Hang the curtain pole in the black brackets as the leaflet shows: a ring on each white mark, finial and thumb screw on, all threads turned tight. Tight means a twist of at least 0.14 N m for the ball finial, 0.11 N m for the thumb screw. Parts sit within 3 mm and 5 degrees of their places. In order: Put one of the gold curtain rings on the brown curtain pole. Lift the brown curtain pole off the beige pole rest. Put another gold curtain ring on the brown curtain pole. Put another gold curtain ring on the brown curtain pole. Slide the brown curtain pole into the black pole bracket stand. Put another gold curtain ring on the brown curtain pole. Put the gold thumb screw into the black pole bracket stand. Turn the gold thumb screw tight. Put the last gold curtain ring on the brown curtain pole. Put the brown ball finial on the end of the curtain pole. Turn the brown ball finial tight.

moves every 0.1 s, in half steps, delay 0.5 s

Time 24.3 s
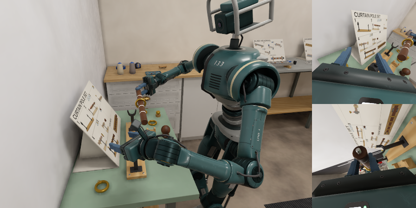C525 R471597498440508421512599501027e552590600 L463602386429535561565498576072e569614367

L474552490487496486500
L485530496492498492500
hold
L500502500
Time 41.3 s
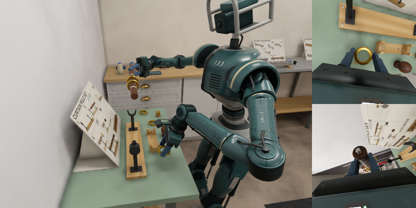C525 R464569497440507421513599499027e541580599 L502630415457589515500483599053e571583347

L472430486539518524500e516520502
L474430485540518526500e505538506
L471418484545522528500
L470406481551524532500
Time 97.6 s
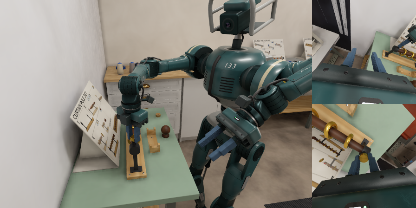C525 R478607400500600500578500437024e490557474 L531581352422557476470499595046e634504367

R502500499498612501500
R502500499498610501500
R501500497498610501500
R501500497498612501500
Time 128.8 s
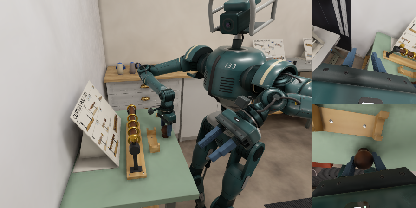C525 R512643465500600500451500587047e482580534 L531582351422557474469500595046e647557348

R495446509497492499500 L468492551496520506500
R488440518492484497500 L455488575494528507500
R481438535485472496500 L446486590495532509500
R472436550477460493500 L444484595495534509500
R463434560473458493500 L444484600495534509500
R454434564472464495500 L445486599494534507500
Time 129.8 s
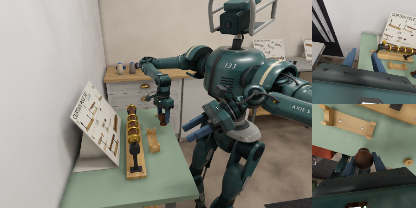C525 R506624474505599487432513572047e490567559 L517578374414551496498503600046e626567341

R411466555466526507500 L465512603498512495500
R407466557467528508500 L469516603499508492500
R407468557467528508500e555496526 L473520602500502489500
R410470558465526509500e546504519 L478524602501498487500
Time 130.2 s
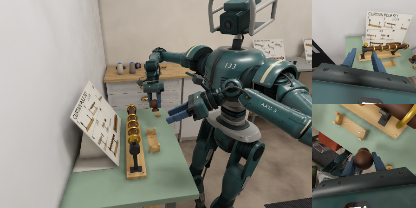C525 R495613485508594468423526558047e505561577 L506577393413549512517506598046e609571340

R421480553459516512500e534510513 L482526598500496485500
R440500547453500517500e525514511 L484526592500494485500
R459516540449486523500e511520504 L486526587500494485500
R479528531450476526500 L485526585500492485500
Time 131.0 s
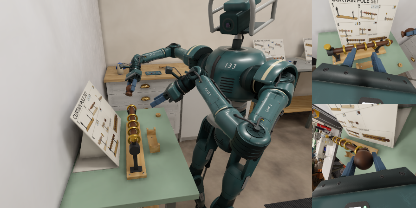C525 R457602510483558420434553553047e531559591 L493586439423562516523503597046e555576365

R511536506464470527500e406512441 L490518557500496491500
R512526488474478520500e435522452 L498510529500498496500
R511514471485488511500e466520473 L500502511
R506504475494494505500
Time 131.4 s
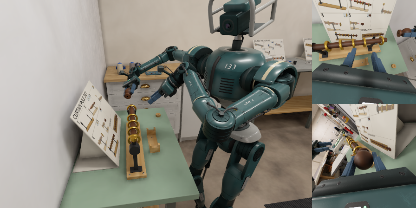C525 R456609515494529404417552521047e525563589 L490591456429569513519501598046e544575379

R501500488
hold
hold
hold
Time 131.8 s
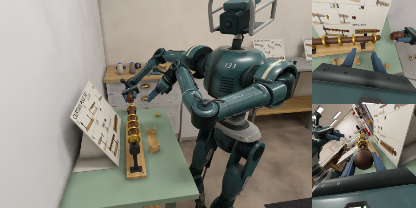C525 R459617516513503401407536489047e507565578 L488595469434575510516500599046e538574393

hold
hold
L497504499508492499500
L492508497516482497500
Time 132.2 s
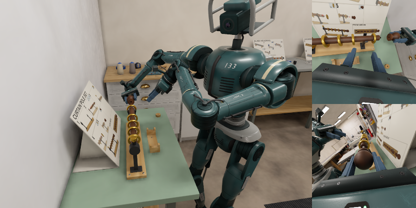C525 R460618513516500401407534485047e505566576 L488595469434574510516500599046e538575393

L488512497527472497500
L483516497537464494500
L481520496545456493500
L478520495550452493500e518560512
L476522495551450492500
L476522495551448492500
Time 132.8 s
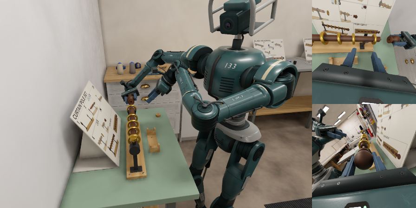C525 R460618513516500401407534485047e505566576 L487596469434574511507492599046e539576393

L476522495551448492500
R501500497 L478522495551448492500
R503500483 L477522493551448492500
R507498466 L477522493551450492500
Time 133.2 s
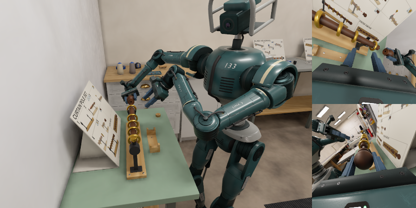C525 R460618513516500401407534485047e505566576 L482601467433573514469456584046e543590395

R506496456 L478522495550452493500
R507498457500502500500 L478520495546454495500
R506500464 L475522498537462494500
R506500473 L474524501526474495500
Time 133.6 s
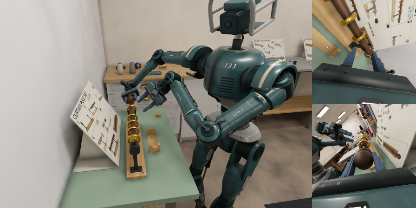C525 R460618512516500401407534485047e505566576 L477606466431571515443435550046e546599399

R503498477 L469528505514486498500
R503498481 L468532506
R501500488 L468532506
L470526507
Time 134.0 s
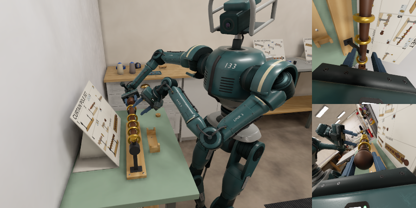C525 R461617503515500401407534486047e505566576 L473611465429569514431428502046e552608405

L482516504
hold
hold
hold
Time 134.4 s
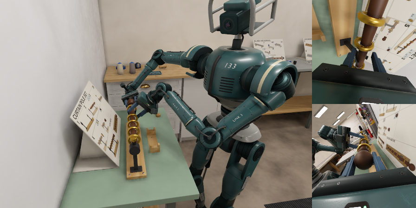C525 R462617499515501401407534486047e504566576 L466617466429569514430430489046e553611409

hold
L500500500500500500460
L500500500500500500460
L500500500500500500460
hold
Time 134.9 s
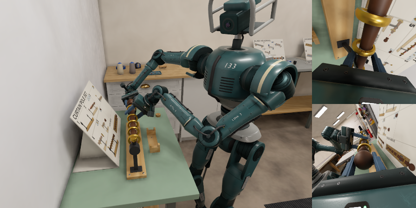C525 R462617499515500401407534486047e504566576 L463620467429568514430429489046e552610411

hold
L502498499500500500462
L499496498
hold
R503500497502498475500
R505500496508498429500
R505500496513498396500 L499494498501500502500
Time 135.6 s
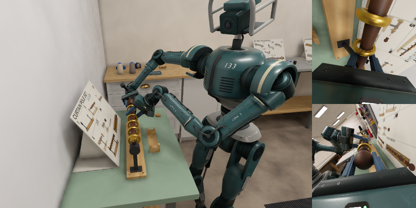C525 R462617499514500401407534487047e504566576 L463621467429569514430430489028e552610411

R503500497516498383500
R503500497516498383500
R503500497516498383500
R503500497516498383500
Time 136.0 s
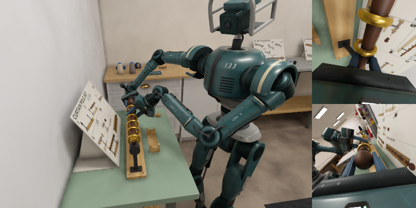C525 R462617499514500401412546487047e504566576 L463621467429569514430430489027e552610411

R503502497515498382500
R501502497515498382500
R501502497516498383500
R501502497516498383500
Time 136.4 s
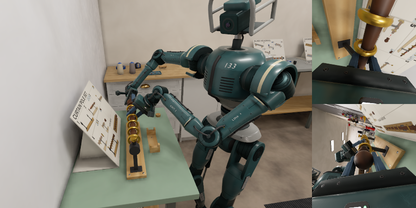C525 R462617499514500401476597497047e505565576 L463621467429569514430430489027e552610411

R501502497516500383500
R501504497516500383500
R501504497516500383500
R501504497518500383500
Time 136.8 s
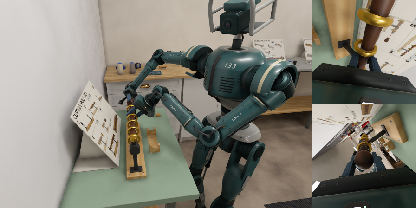C525 R462617499515500401558581509047e504565576 L463621467429569514430430489027e552610411

R501504497518498383500
R503504497518498383500
R503504497518498383500
R503504497518498383500
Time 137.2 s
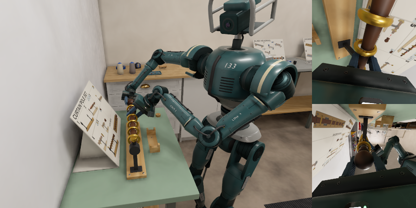C525 R462616499515499401599508515047e504565575 L463621467429569514430430490027e552610411

R504504498516498383500
R504504498516498383500
R504504498518498383500
R504504500512498409500
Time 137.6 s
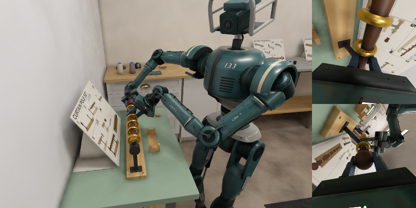C525 R461616499515500401577437512047e504565575 L463621467429569514430430490027e552610411

R503504503506498456500
R502502505
R502502505501500497500
L497496497
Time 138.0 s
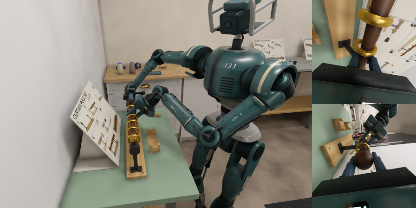C525 R461617499515500401491400499047e503565575 L463621467429569514430430490027e552610411

hold
L497496497
hold
hold
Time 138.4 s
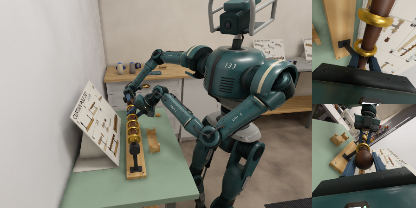C525 R461617499515500401462408495047e503565575 L463621467429569514430430490027e552610411

R502502504500500500513
hold
R502502504
hold
R498500501498500525500
R498498501490500570500
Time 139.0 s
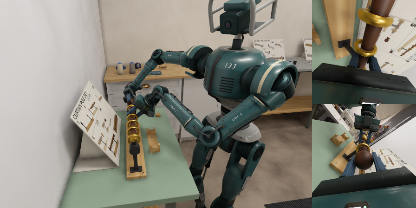C525 R461617499515500401462408495051e503565575 L463620467429569514430429489027e552610411

R498498501485500603500
R498498501484500612500
R498498501485500614500
R500498500483500615500
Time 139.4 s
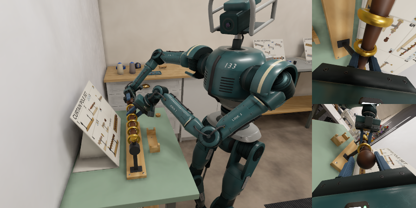C525 R462617500515500401464407495060e503565575 L463620467428568515430429489027e552610411

R500500500483500615500
R500500500483502615500
R500500500483502615500
R501500497485500614500
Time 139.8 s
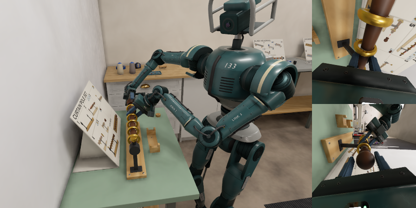C525 R461617500515500401536407506060e504566575 L463620467428568515430429489027e552610411

R499500498485500614500
R500500500483500615500
R500500500483500615500
R500500500483500615500
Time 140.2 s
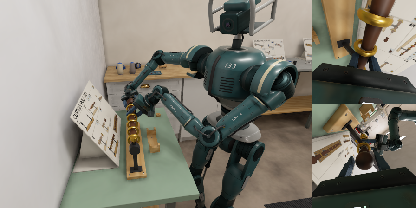C525 R461617500515499401596478515060e505567576 L463620467428568515430429489027e552610410

R500500500483502615500e497496499
R500500500483502615500
R499498498483500615500
R500502500485500614500
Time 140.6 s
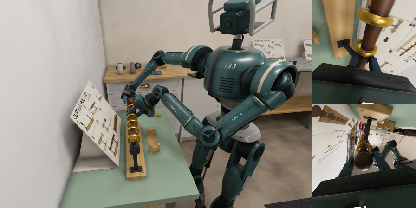C525 R461617500515500401585551513060e505567576 L463620467428568515430429489027e552610410

R500500500485500614500
R502500499483500615500
R500500500483500615500
R500500500483500615500
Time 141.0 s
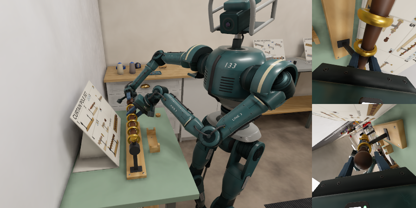C525 R461617500515500401517599502060e505567576 L463620467428568515430429489027e553610410

R500500500483500615500
R500500500483500615500
R499500498487500589500
R500500500494500544500
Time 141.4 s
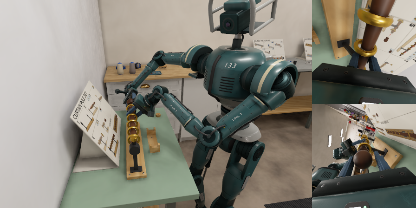C525 R461617500515500401430570489060e506568577 L463620467428568515430429489027e553610410

hold
hold
hold
hold
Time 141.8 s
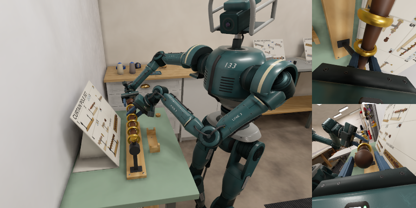C525 R461617500515500401401504485060e506569577 L463620467428568515430429489027e553610410

R499500498500500500484
hold
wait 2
R500498500504500474500
R500498500509500428496
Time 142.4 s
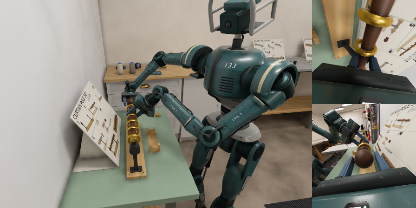C525 R461617500515500401401493485055e506569577 L463620467428568515430429489027e553610410

R500496500515500397500
R500496500515500386500e492492497
R499498498517500385500
R497498499517500385500
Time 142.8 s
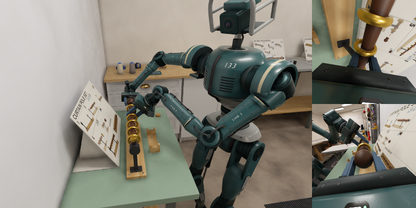C525 R461617500515500401401500485047e506569577 L463620467428568515430429489027e553610410

R497500499516500383500
R497500499517500385500
R496502500517500385500
R496502500517500385500
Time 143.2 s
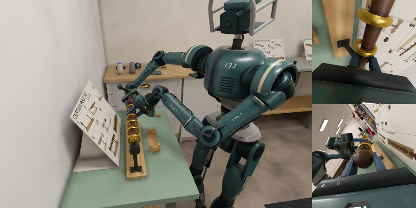C525 R462616500515500401432573489047e506567577 L463620467428568514430429489027e553610411

R496504500519502384500
R496504500519502384500
R496504500518500383500
R497504499519500384500
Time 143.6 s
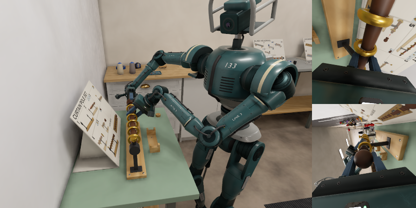C525 R462616500516499401511599501047e506567577 L463620467428568514430429489027e553610411

R497504499519498384500e494494496
R499504498517498385500
R500504500517498385500
R500504500517498385500
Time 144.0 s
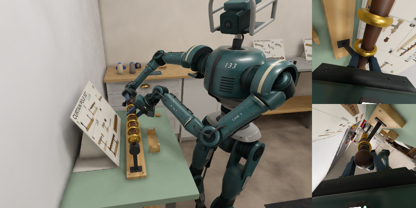C525 R462616500515499401576565511047e506567577 L463620467428568514430429489027e552610411

R502502499517498385500
R502502499516498383500
R504500498516498383500
R504500498516498383500e495494498
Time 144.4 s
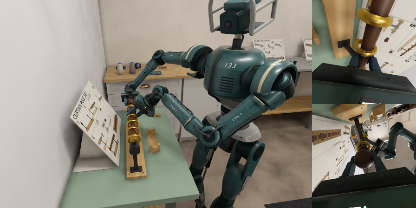C525 R461616500515499401595473514047e505566576 L463621467429569514430430489027e552610411

R504500498515498386500
R502498499515498386500
R502498499512498409500
R504500498505500456500
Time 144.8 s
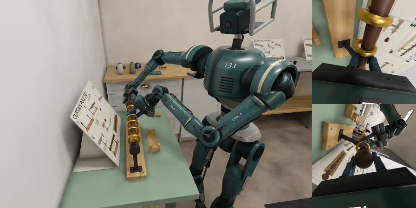C525 R461616500514500401550414507047e505566576 L463621467429569514430430490027e552610411

hold
R502500499499500498500
R502498499
hold
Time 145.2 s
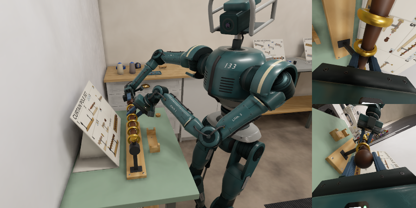C525 R461616500515501401470405495047e504565576 L463620467429569515430429489027e552610410

hold
R502500499498500501513
hold
hold
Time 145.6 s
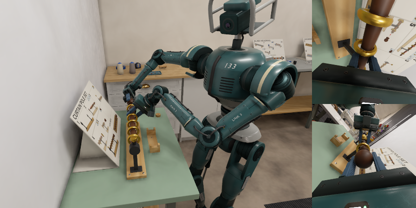C525 R461616500515500401459409493047e504565576 L463620467429569515430429489027e552610410

hold
R500498500496500526500
R500500500491500572500
R500500500485500605500
R500500500484500617500
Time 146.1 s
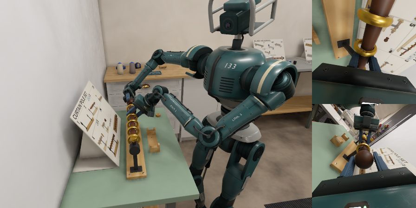C525 R461616500515500401459409494060e504565576 L463620467428568514430429489027e552610410

R500500500484500617500
R499500498484500617500e497498499
R499500498483500615500
R500498500483500615500
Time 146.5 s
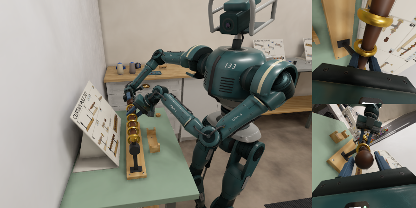C525 R461616500515500401493400499060e505566576 L463620467428568514430429489027e552610410

R502500499484500617500
R500500500482500617500
R500500500484500617500
R500500500484502617500
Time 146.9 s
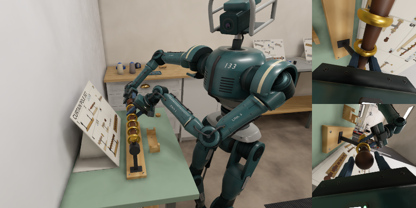C525 R461616500515500401571430511060e505566576 L463620467428568514430429489027e552610411

R500500500483500615500
R500500500483500615500
R499500498483500615500
R500500500484500617500e497496499
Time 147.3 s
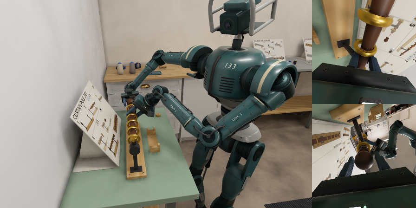C525 R461616500515500401599499515060e505567576 L463620467428568514430429489027e552610410

R500500500484500617500
R500498500482502617500
R502502499483500615500
R500500500483500615500
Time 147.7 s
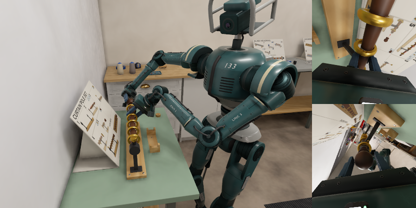C525 R461616500515500401556583508060e506568577 L463620467428568514430429489027e552610410

R499500498484500617500
R500500500484500617500
R500500500483500615500
R500500500481500616500
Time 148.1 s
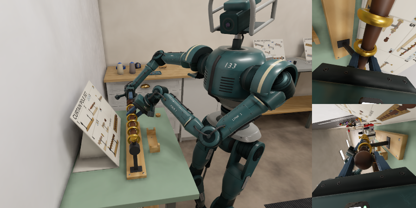C525 R461616500515500401483599497060e506567577 L463620467428568514430429489027e552610410

R500500500485500590500
R500500500494500544500
hold
hold
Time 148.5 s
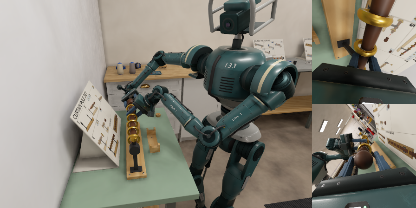C525 R461616500515500401414550487060e506568577 L463620467428568514430429489027e552610410

R500500500501500497484
hold
R499500498500500500500
hold
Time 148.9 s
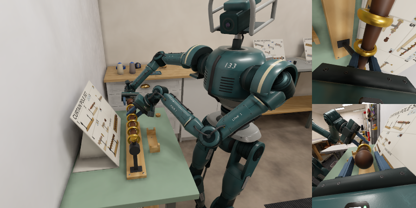C525 R461616500515499401402489485060e507569577 L463620467428568514430429489027e552610410

R501500497501500493500
R502500499507500453500
R501500497512500409496
R499500498516500388500e495494498
